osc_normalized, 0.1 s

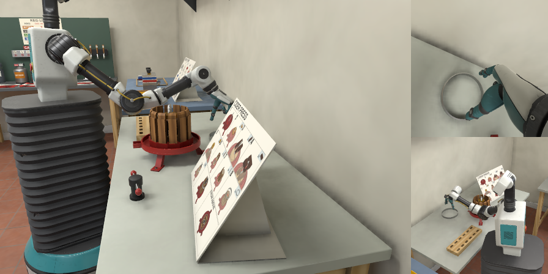R 603 -497 99, 1 2 -100, 82 -58 0, 96, tips 15 -12 123, 24 104 125, 6 106 125, -10 41 66, -21 39 60. Base. Camera -158 -1522 454, 51 80 -33, 84 -54 0

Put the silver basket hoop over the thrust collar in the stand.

[0.011, 0.003, -0.078, -0.006, 0.006, 0.093, -1.00, 0.000, 0.000, 0.000, 0.000, 0.000, 0.000, 0.000, 0.000, 0.000, 0.000, 0.000, 0.000, 0.000, 0.000, 0.000, 0.000, 0.000, 0.000]
